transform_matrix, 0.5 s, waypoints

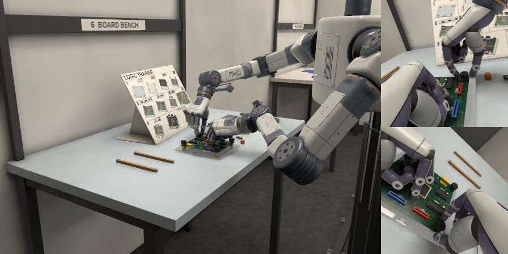R 501 -245 40, 0 0 -100, 55 83 0, 12, tips 16 28 124, 16 66 126, 7 45 70, -10 41 62, -22 41 56. L 450 -179 30, 31 -51 -80, -92 5 -39, 0, tips 21 -44 81, 17 -51 125, 6 -44 74, -10 -40 66, -22 -39 59. Base. Camera 573 1092 433, -3 -96 -27, -100 3 0
right matrix: -0.832 0.555 0.002 0.501 0.555 0.832 0.004 -0.245 0.001 0.004 -1.000 0.040; gripper: 0.012; thumb: 0.016 0.028 0.124; index: 0.016 0.066 0.126; middle: 0.007 0.045 0.070; ring: -0.010 0.041 0.062; little: -0.022 0.041 0.056
left matrix: -0.242 -0.918 0.313 0.450 -0.860 0.054 -0.507 -0.179 0.449 -0.392 -0.803 0.030; gripper: 0.000; thumb: 0.021 -0.044 0.081; index: 0.017 -0.051 0.125; middle: 0.006 -0.044 0.074; ring: -0.010 -0.040 0.066; little: -0.022 -0.039 0.059
base: 0.000 0.000 0.000

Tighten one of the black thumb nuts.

right matrix: -0.832 0.555 -0.001 0.503 0.555 0.832 0.005 -0.246 0.004 0.004 -1.000 0.038; gripper: 0.000; thumb: 0.007 0.042 0.124; index: 0.026 0.053 0.124; middle: 0.006 0.045 0.069; little: -0.021 0.041 0.056
left matrix: -0.229 -0.926 0.299 0.453 -0.869 0.056 -0.492 -0.179 0.438 -0.373 -0.818 0.015; index: 0.015 -0.058 0.126
